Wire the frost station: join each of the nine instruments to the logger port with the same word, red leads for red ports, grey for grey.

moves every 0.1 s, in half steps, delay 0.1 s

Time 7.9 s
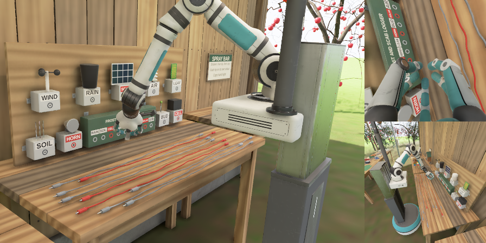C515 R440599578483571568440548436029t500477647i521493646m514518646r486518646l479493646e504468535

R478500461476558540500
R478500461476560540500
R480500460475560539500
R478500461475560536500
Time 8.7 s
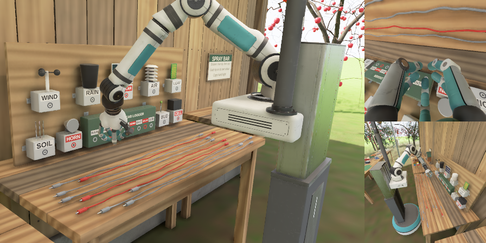C515 R429601560493586550402485512029t500477647i521493646m514518646r486518646l479493646e502471532

R478502464476566528500
R479502463475566526500
R479502463474566525500
R479504463474566522500
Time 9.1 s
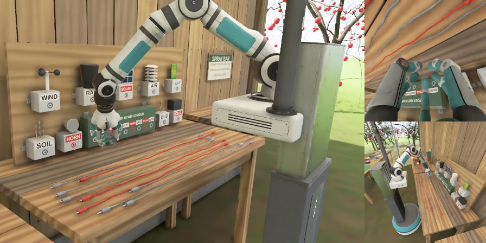C515 R424602551496593537425473561029t500477647i521493646m514518646r486518646l479493646e500473532

R479504463475566520500
R479504463476568518500
R479504463473568515500
R479504465473568512500
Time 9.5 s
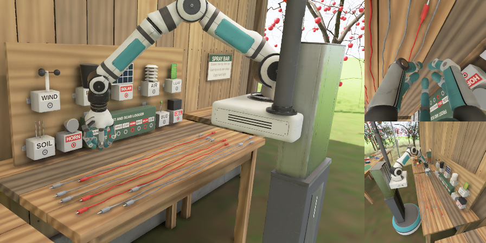C515 R418603542496598521470479593029t500477647i521493646m514518646r486518646l479493646e499475532

R479506465474568509500
R479508463472568507500
R478510458474568506500
R475512454473566505500
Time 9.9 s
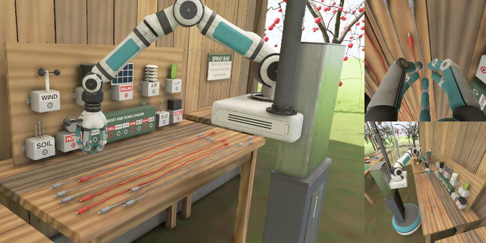C515 R413605534495600503522498597029t500477647i521493646m514518646r486518646l479493646e496479533

R468520443476556502500
R463528440481540503500
R471532449488518502500
R482528468
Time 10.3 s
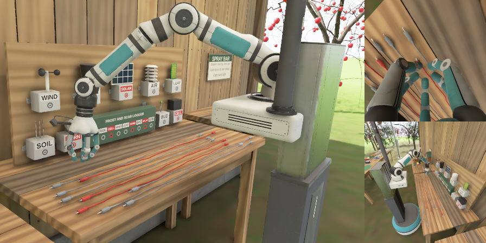C515 R406610522491599489560514579029t500477647i521493646m514518646r486518646l479493646e493486532

R492514484498498504500
R499504493
hold
R503498500500500500500
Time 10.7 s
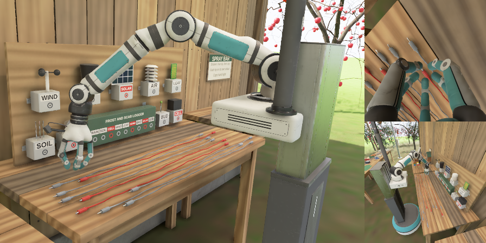C515 R402614517490599487561517578029t500477647i521493646m514518646r486518646l479493646e491491530

hold
hold
hold
R489510483500498500500
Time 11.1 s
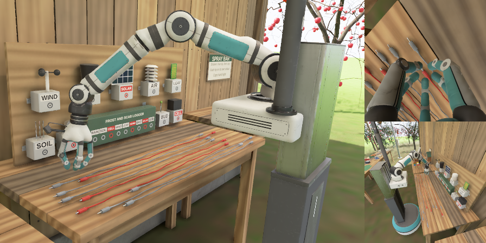C515 R402614517490599487561517578029t500477647i521493646m514518646r486518646l479493646e491491530

R473522465
R469530456501498502500
R470526460501498502500
R480524470
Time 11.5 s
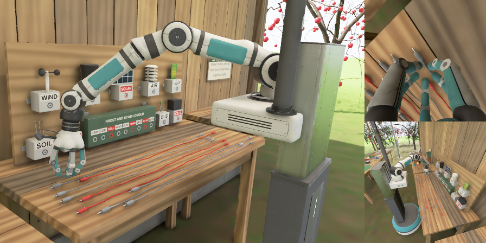C515 R396620509490599487560516579029t500477647i521493646m514518646r486518646l479493646e488500527

R489524483
R496520493
R500514497
R504510499
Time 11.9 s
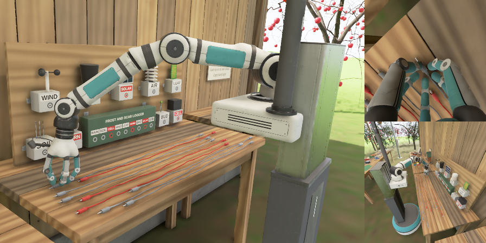C515 R394625506490599487560516579029t500477646i521493646m514518646r486518646l479493646e486509525

R504510499
R503510497
R502510496
R502510493500498500500t500497502
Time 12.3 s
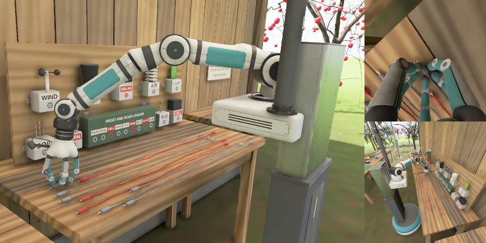C515 R393625505489598486559517579027t500480645i521493646m514518646r486518646l479493646e486510524

R501510492498498501500t500497502i499500500m499500500r501500500l501500500
R501512492494500502500t500501502i496501500m497497500r503497500l504501500
R499506493491500505500t500498501
R501506494491500508500i496501500l504501500
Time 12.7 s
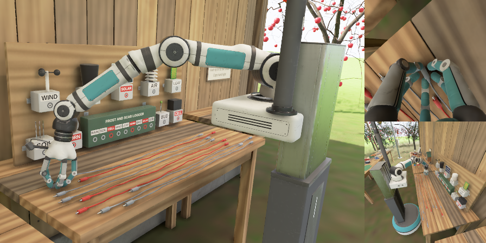C515 R392626504487598483559521578025t500479647i520494646m512516646r488516646l480494646e486511524

R501508492489500509500i496501500m501502501r499502501l505501500
R498506491486500509500i496501500r498503501l504501500
R499506493486500509500i495502500l505502500
R502504496491500508500i495502500l505502500
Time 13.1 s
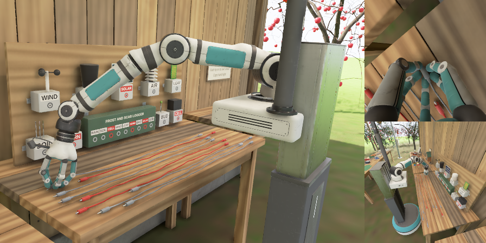C515 R390626502481595475557531576024t500477647i515495647m510515645r489515645l485495647e486509526

R503500497494500505500i495502500l505502500
R504496499i498500500l501500500
R503492500t500512494i484505489m492489493r507489493l516505489
R503488500498500501500t500523487i470509475m483477481r516477481l530509475
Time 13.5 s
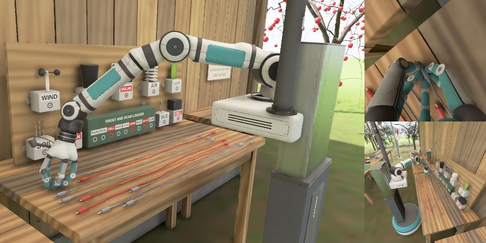C515 R390626501479594472556535575025t500477646i513496648m511516646r489516645l487496648e486507527

R503484500t500528481i462512463m478470470r522470470l538512463
R504480502t500518487m480474473r520475474
R504476502t500514489m481476474r520477475
R504468502t500514490m481476475r520477476
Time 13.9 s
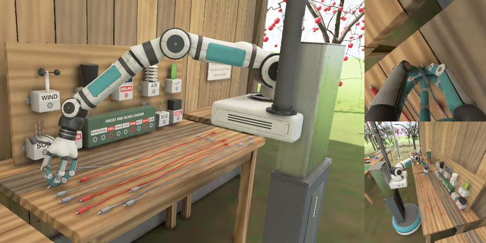C515 R390623501478593471556536575008t500490640i510497645m508510642r491509642l489497646e487505527

R505462503
R505474503l537511464
hold
R503498500
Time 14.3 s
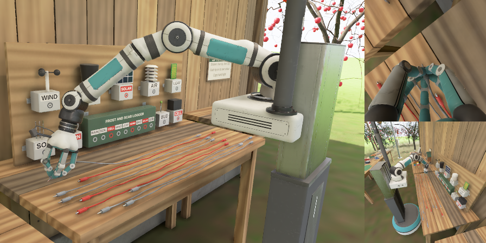C515 R391617502478593472556536575008t500490640i511497645m508510642r491509642l489497646e488500527

hold
hold
hold
R505494503t500513491i463511463m480477475r520478476l537512463
R515472521500504500500
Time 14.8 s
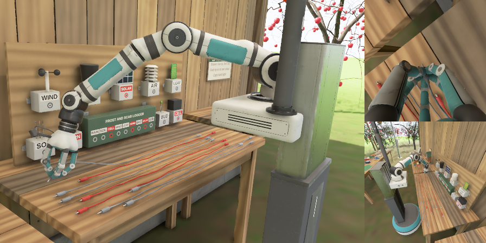C515 R391617502478593471556536575008t500490640i511497645m508510642r491509642l489497646e488500527

R529446544502510499500
R547438570504518499500
R565448591508526501500
R576462604511532504500
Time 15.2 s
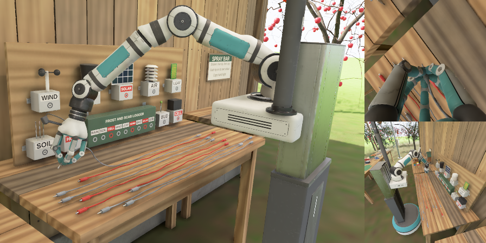C515 R398607514476594476563534569008t500490640i510497645m508510642r491509642l489497646e492487531

R579472608511536507500
R581482610510536510500
R582488611512536511500t500513492r521478476
R582492611513536513500
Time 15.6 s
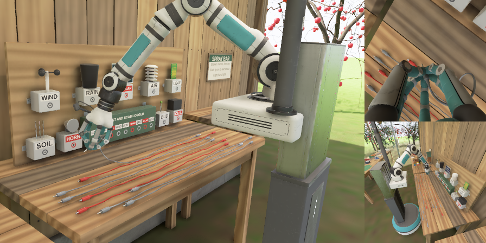C515 R415602538466593491578534553008t500490640i510497645m508510642r491509642l489497645e503469538

R581494610511538514500
R579498608509536514500t500517488i463511465m481475474r520476475l537511465
R580502605507534515500
R577504605506534516500
